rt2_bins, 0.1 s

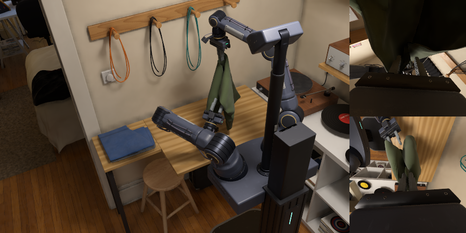R 491 -82 1303, 1 -10 -100, 99 13 0, 5. L 429 -29 1076, 42 -66 62, 85 53 0, 36. Base. Camera -845 779 2173, 73 -30 -62, -45 -89 -9

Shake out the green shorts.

0 128 128 128 128 128 128 252 131 121 131 128 128 128 171 128 128 128
